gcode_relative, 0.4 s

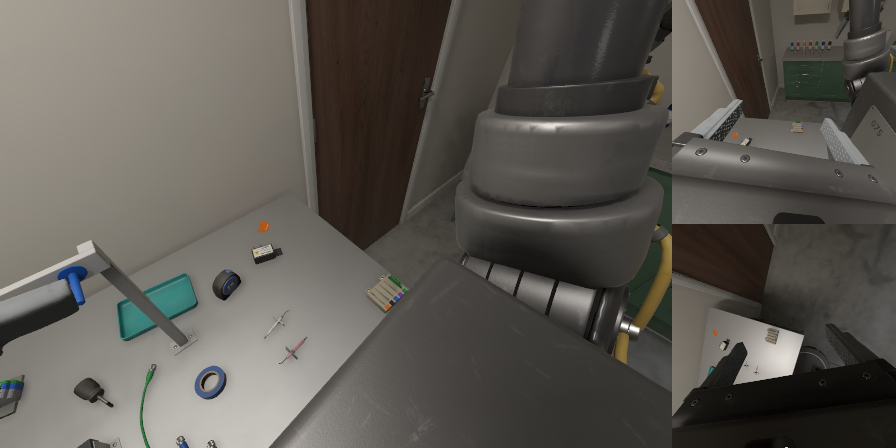R 69 -540 1408, 31 -30 -90, -89 -41 -17, 110. L 312 -2 1427, 10 -95 -29, -96 -2 -27, 110. Base. Head -46 46. Camera 107 -58 1534, 49 -50 -72, -72 -70 0

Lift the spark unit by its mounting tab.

M100 (base) 4.4 0.5 11.5
